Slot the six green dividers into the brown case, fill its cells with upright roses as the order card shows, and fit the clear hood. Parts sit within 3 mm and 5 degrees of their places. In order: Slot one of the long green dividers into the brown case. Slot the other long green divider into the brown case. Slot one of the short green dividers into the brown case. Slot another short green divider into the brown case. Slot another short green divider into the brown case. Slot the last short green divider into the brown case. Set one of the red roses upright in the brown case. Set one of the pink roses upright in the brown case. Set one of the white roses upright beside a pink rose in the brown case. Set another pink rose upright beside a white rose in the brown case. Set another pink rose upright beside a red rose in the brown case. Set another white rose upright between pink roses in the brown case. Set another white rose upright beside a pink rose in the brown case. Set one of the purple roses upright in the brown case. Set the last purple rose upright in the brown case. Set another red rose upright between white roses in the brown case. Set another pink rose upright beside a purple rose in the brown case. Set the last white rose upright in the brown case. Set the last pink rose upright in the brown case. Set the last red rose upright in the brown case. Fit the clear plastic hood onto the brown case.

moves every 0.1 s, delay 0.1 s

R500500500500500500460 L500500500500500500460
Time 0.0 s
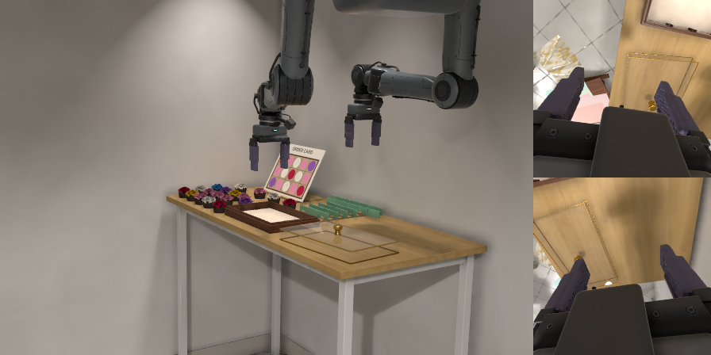C509 R576558775500600500585500552094e625511699 L503573748500600500585500552094e515507659

R499501500500498500460 L496499495500500500460
R496501501500495500460 L490497488500501500460
R493503502500490500460 L482495478500502500500
R491504503500486500460 L474493469500502500460
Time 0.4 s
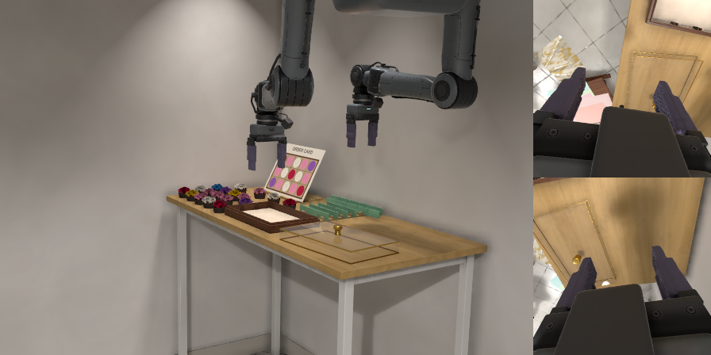C509 R575558775500600500582500557067e624511700 L500572744500600500586500551083e515508657

R489504504500484500470 L469493462500503500500
R488505504500483500500 L468492460500503500500
R488505504500482500500 L468491461500503500500
R489505504500482500500 L468491461499503500500
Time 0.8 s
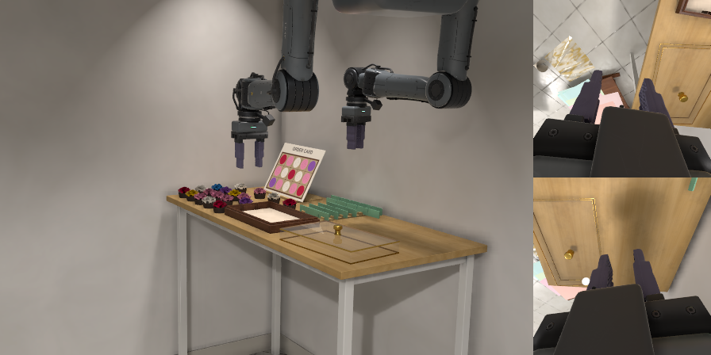C509 R570560777500600500565500576030e621511702 L486568728500600501588499547050e517510644

R488504505500482500500 L468492461499503500500
R488505504500483500500 L468492462500503500500
R489505504500483500500 L468492461500503500500
R489505504500482500500 L468491461499502501500
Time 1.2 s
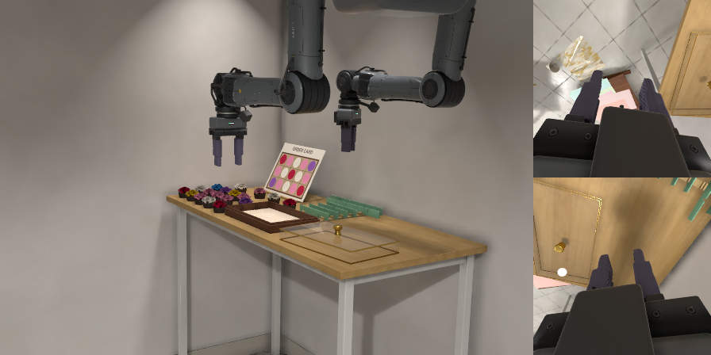C509 R564563779500600500542500591030e618510706 L472565710501600501590499543050e522511636

R489504505500482501500 L468491461499502501500
R488504504500483501500 L467491461500503500500
R488505504500483500500 L468492461500503500500
R488505504500483500500 L468492461499503500500
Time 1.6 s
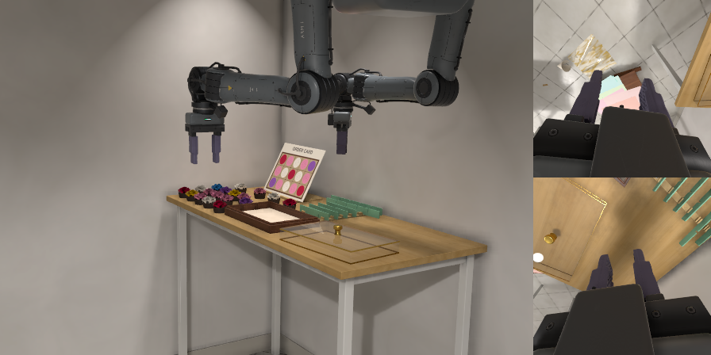C509 R559565781500600500516500599030e615510709 L458561692500600501592499539050e526511635

R491504503500486500500 L467491462499503500500
R494502502500490500500 L468491463500503501500
R497501502500494500500 L474493468500502501500
R499501501 L481495477
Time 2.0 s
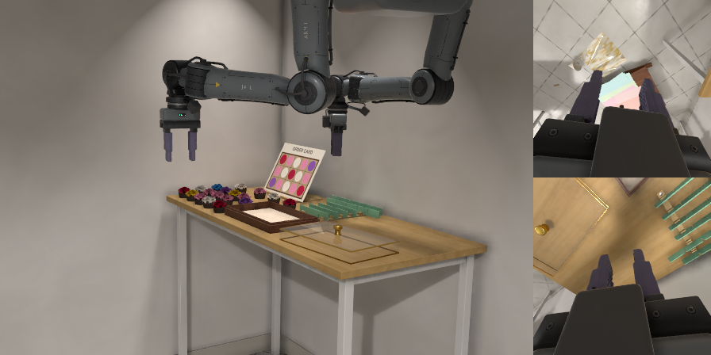C509 R556566782500600500497500600030e612509712 L444557675500600500594500535050e526510639

L489497487499501500500
hold
R500500500 L499500499
hold
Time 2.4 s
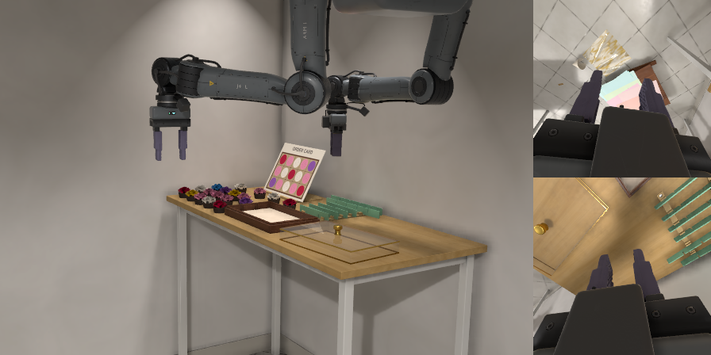C509 R556566782500600500496500600030e612509713 L440556670500600500594500534050e524511640

hold
B502502497
B507506491
B515511482
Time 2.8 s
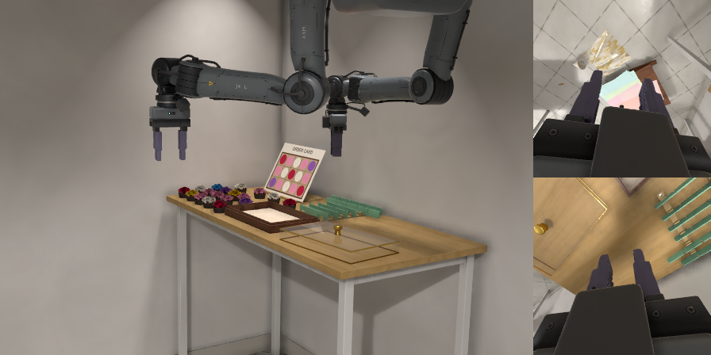C509 R556566782500600500497500600030e612509713 L439556671500600500594500533050e523511640

L499499501 B523517472
B529523464
B535527456
B541530450
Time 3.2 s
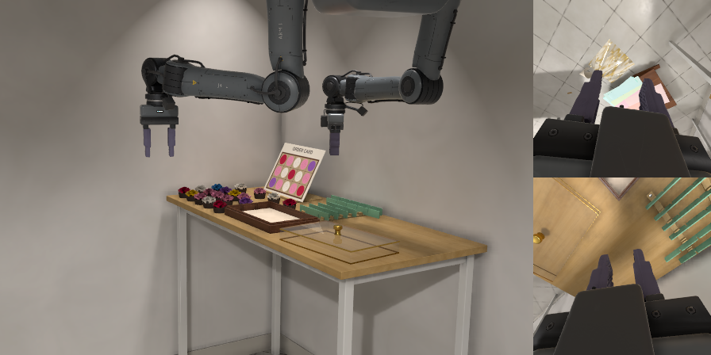C509 R555566789500600500506500600030e605509714 L428556689500600500597500524050e511511649

B546533444
B550536439
B552538436
B554539434
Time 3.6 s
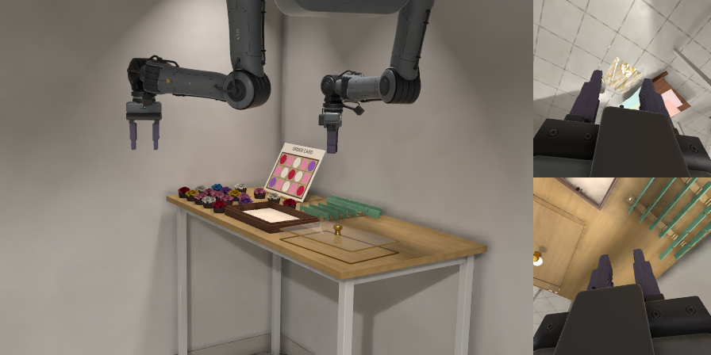C509 R554566801500600500524500597030e592509719 L412556726500600499600500507050e488511671

B555539434
B554538434
B552537436
B550536440
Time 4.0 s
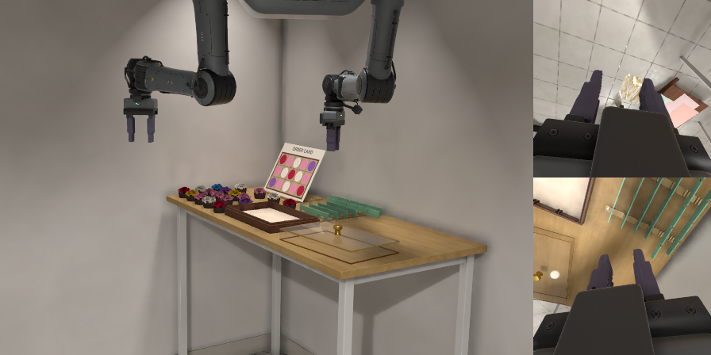C509 R558566818500600500545500589030e573509730 L402556777500600499599500484050e461511710

B546534444
B541530449
B536526456
B530522463
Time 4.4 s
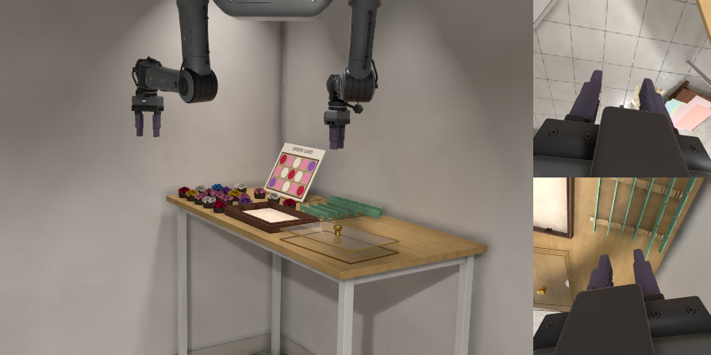C509 R561566827500600500558500582030e565509737 L402556809500600500595500470050e451511731

B523518471
B515512480
B508507490
hold
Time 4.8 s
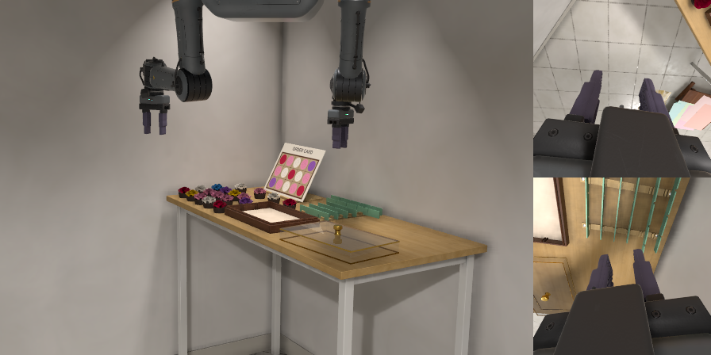C509 R564566833500600500564500577030e560509743 L404556828500600500592500462050e445511749

B500500499
B501500498
B502502498
B503503497
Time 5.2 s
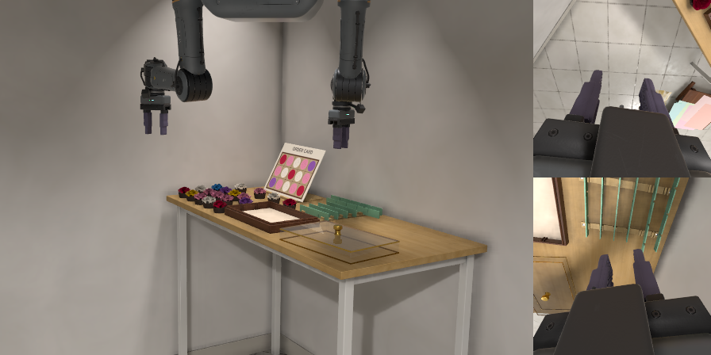C509 R565566833500600500565500576030e560509743 L404556828500600500592500461050e445511750

B504503495
B504503494
B505504494
B505505494
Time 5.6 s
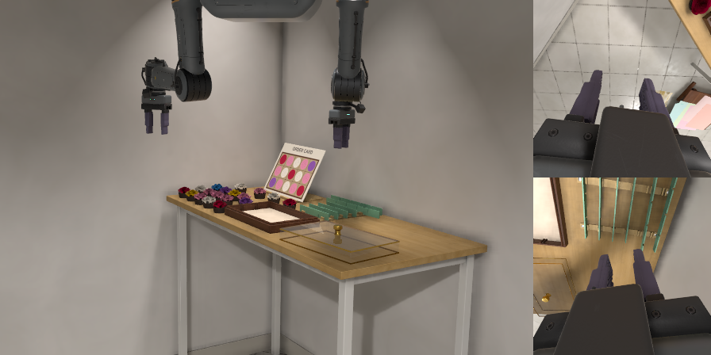C509 R565566833500600500566500575030e559509744 L405556831500600500592500460050e445511752

B506505493
B506505492
B507505491
B507505491
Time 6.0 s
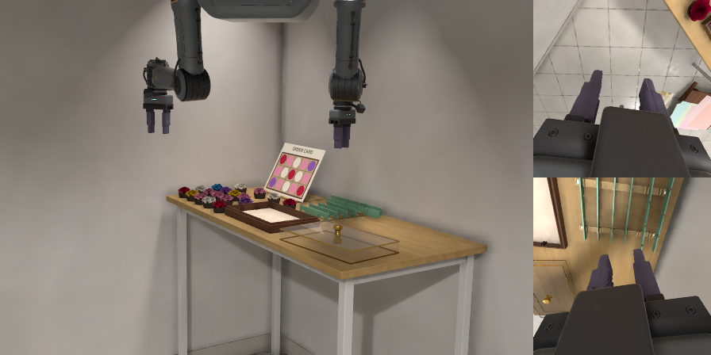C509 R566566835500600500567500574030e558509746 L405556837500600500591500458050e444511756

B507506491
B508506490
B508506490
B508507490
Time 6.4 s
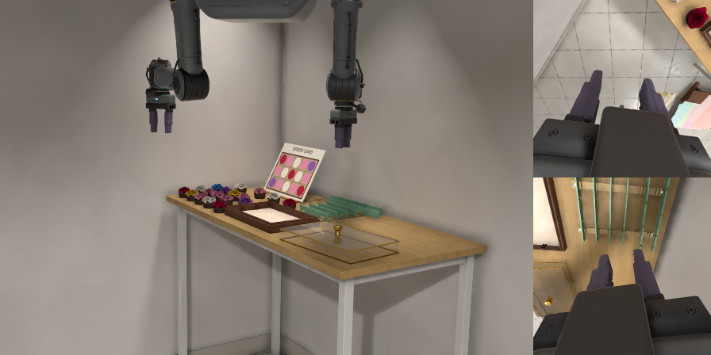C509 R567566836500600500570500572030e556509747 L407556843500600500589500455050e443511761

B508507490
B508506490
B508506489
B508507489
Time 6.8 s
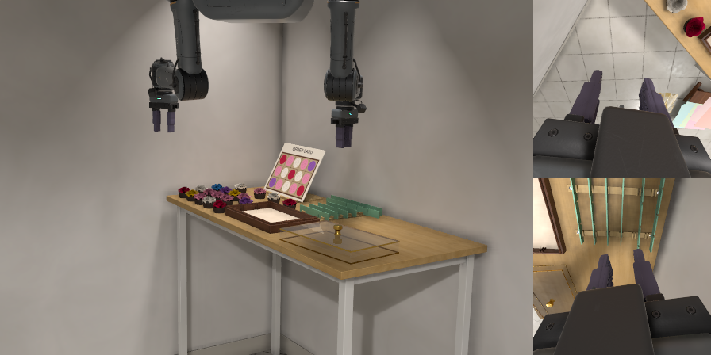C509 R569566838500600500572500570030e555509750 L408556850500600500588500453050e442511767

B508507490
B508506491
B508505491
B507505491
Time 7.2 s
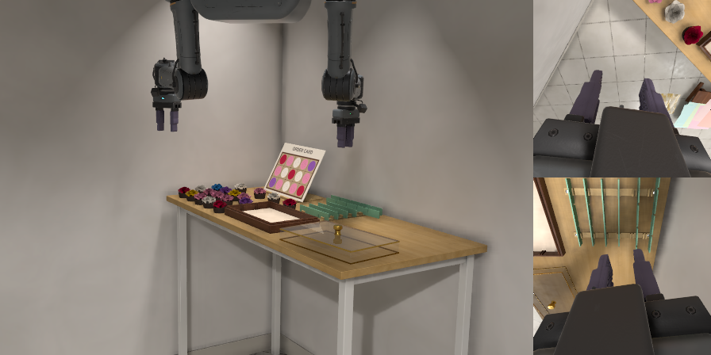C509 R570566840500600500574500567030e553509753 L410556858500600500586500450050e441511774

B506506491
B506506492
B506505493
B505504494
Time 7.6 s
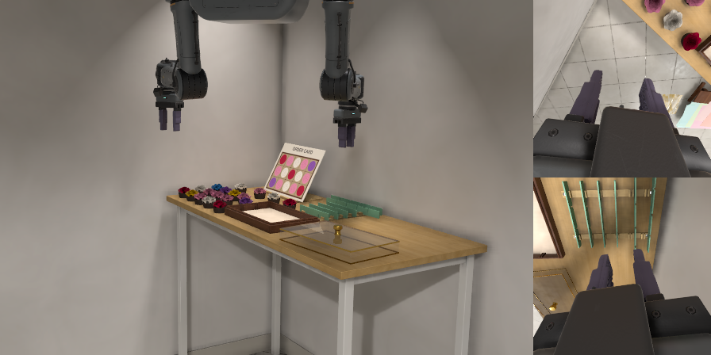C509 R571566842500600500576500565030e552509754 L411556862500600500585500448050e440511778

B505503494
B504503495
B503503496
B503502497
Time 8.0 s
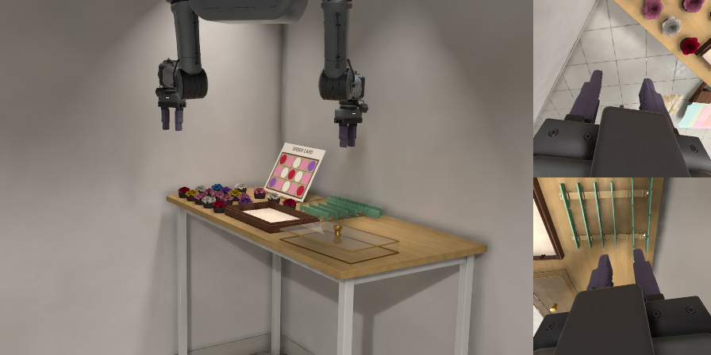C509 R572566843500600500577500564030e552509755 L413556866500600500584500446050e440511781

B502501497
B501501498
hold
hold
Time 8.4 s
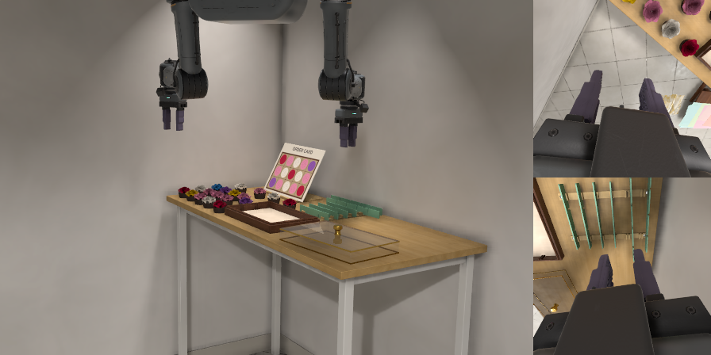C509 R572566843500600500577500564030e551509756 L413556867500600500584500446050e440511783

hold
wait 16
R500502500 L500502500
R500507500e500507500 L500507500e500507500
R500513500e500514500 L500513500e500514500
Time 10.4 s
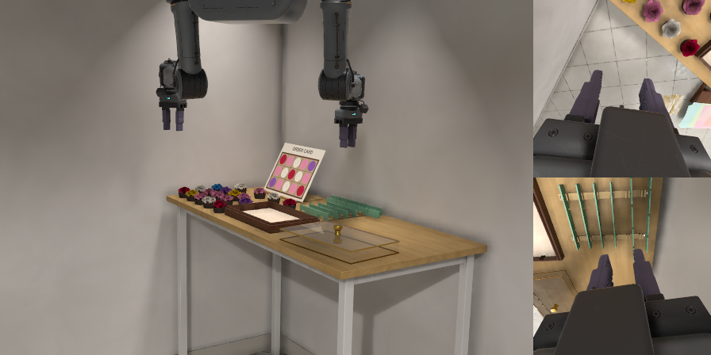C509 R572567843500600500577500564030e551509756 L413557868500600500584500446050e440511783

R500517499e500519500 L500517500e500519500
R500521500e500520500 L500521500e500520500
R500526500e502520500 L500526500e499521499
R500524500e501520500 L500524500e499520499
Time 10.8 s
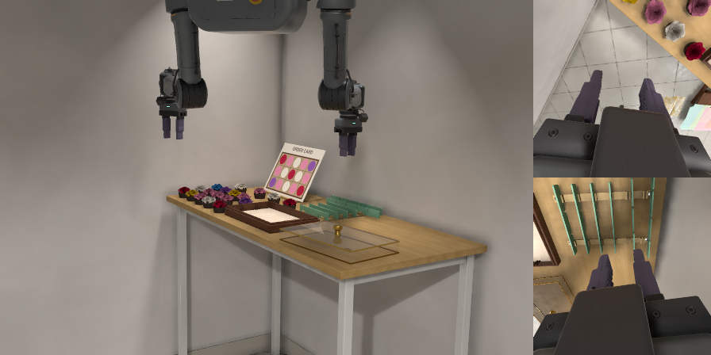C509 R572576843500600500577500564030e551516756 L413565868500600500584500446050e440518782

R500520500e500520500 L500520500e500520500
R500519500e500520500 L500519500e501520500
R500520500e500520500 L500520500e500520500
R500520500e500520500 L500520500e500520500
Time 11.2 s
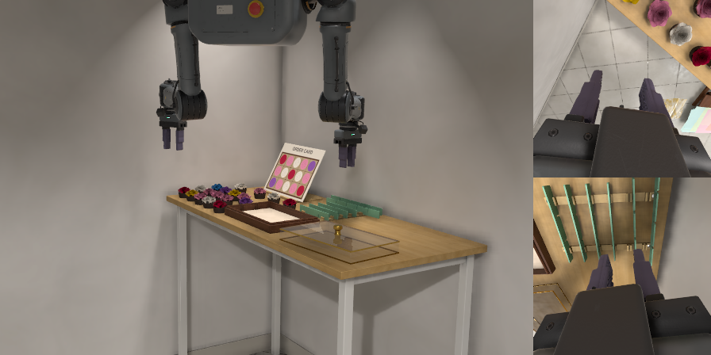C509 R572586843500600500577500564030e552526756 L413575867500600500584500446050e440527782

R500521500e500520500 L500521500e500520500
R500519500e500520500 L500519500e500520500
R500519500e500520500 L500519500e500520500
R500520500e500520500 L500520500e500520500
